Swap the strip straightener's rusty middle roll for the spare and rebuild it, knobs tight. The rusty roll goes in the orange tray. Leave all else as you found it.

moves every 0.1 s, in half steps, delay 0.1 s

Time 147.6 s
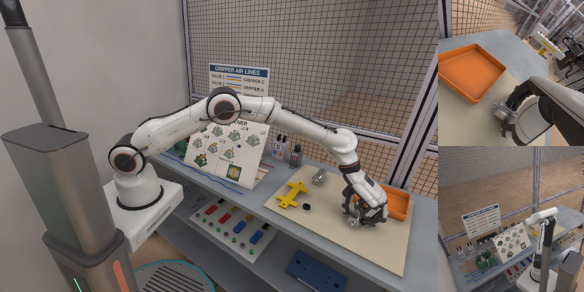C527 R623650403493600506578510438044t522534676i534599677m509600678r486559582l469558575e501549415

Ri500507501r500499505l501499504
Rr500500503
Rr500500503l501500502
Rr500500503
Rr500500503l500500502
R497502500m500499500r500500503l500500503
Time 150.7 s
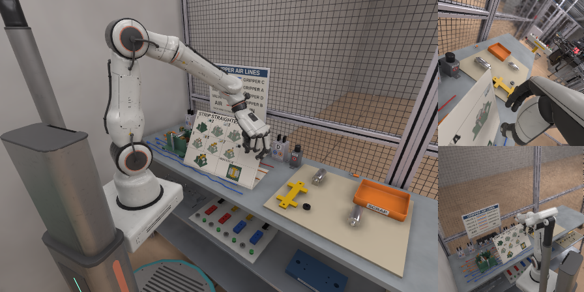C527 R532614463494600506576508436039t521536677i534597678m509597678r486557594l470556585e433502422

R414488566
R414490563
R414488563502502504500
R412488562
R412486562
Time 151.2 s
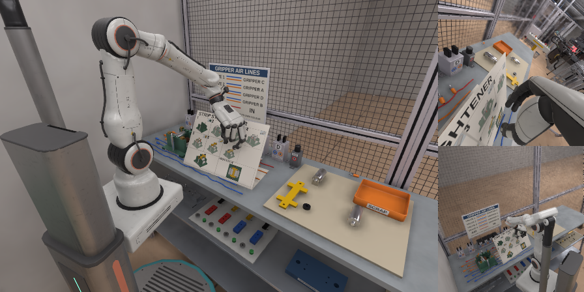C527 R508611481494600506575508434039t521536677i534597678m509597678r486557594l470556585e427501420

R412486559502500504500
R409486559502502504500
R410486557
R412486559
R412490562502502504500
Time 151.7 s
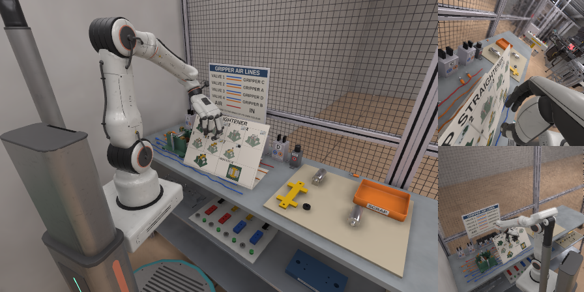C527 R484607497495600507574508433039t521536677i534597678m509597678r486557594l470556585e425501422

R415492564
R417496568
R420498571
R423504576500500503500
R431508580
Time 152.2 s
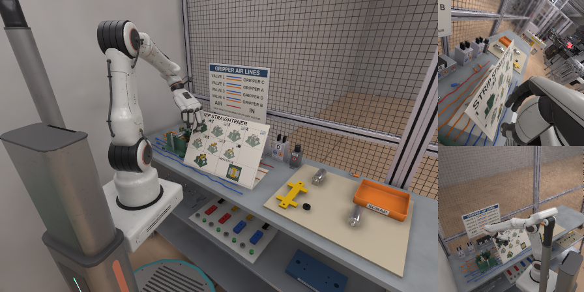C527 R461605515494600507573509432039t521536677i534597678m509597678r486557594l470556585e424503433

R437514585
R441518586502498504500
R448524590
R457528592503496503500
R463532595
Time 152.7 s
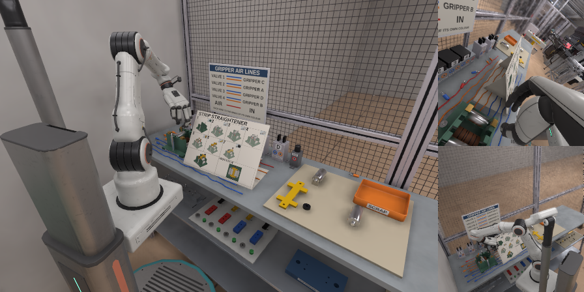C527 R443609538494600505573508432039t521536677i534597678m509597678r486557594l470556585e421511455

R467534593503496503500
R477530578504496501500
R483524559504496501500
R490514536
hold
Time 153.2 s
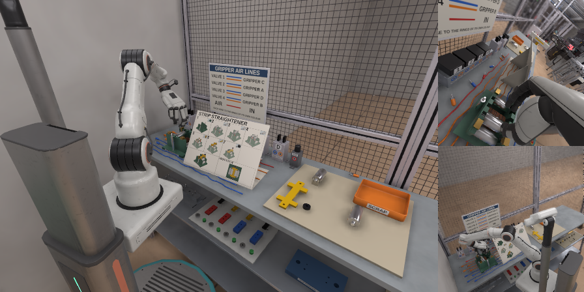C527 R435617560493600505575508434039t521536677i534596678m509597678r486557594l470556585e418525475

hold
hold
hold
hold
hold
hold
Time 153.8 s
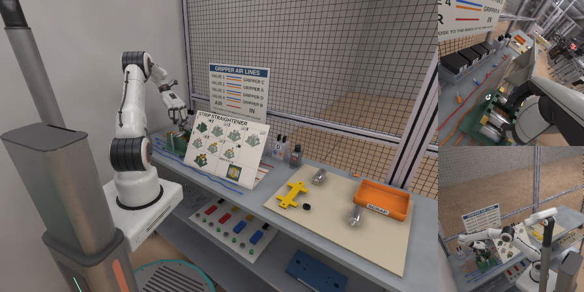C527 R435618563493600506575509435039t521536677i534596678m509597678r486557594l470556585e418526476

hold
R501528498
R500558497
R501570496
R501558496502500501500
R501550496
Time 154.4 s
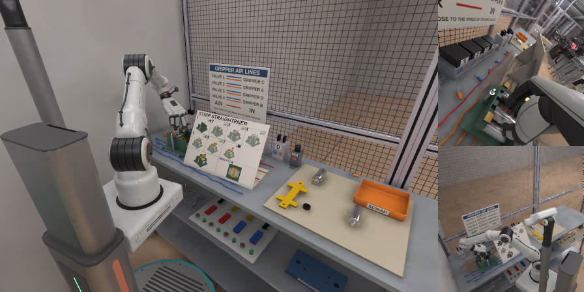C527 R435630563493600506575509435039t521536677i534596678m509597678r486557594l470556585e417529479

R501540496
R500520497
R500504497
hold
hold
Rt500507500i500495500m500495500
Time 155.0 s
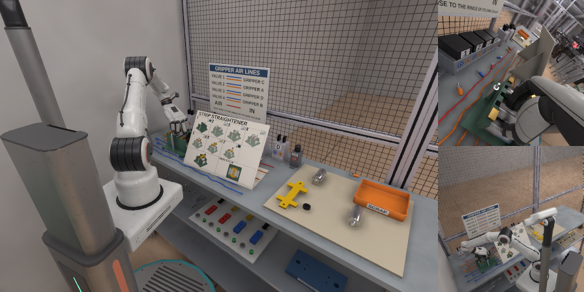C527 R435638563492600506575510435039t521536677i534597678m509597678r486557594l470556585e417531481

hold
Ri500499500m499500500
Rt501509498i499495499m500496499l500500499
Rt503527491i498486496m499488495r500500497l500500497
Rt505542483i497477492m499479491r500500496l501500496
Rt505546481i496475492m499477490r500500496l501501496
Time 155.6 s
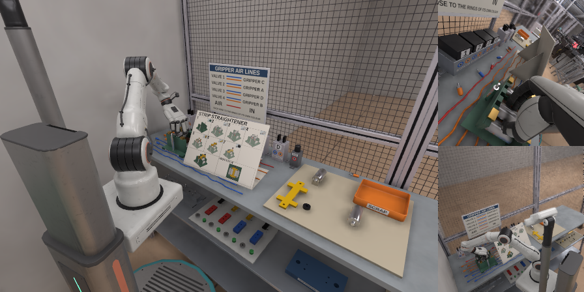C527 R435638563492600506575510435033t521541677i534595678m509595678r486557593l470556584e417531481

Ri496474491m499476490r500500496l501501496
Rt505545481i496475492r500500496l501501497
Rr500501496l501501497
Rr500501496l500501497
R503484497
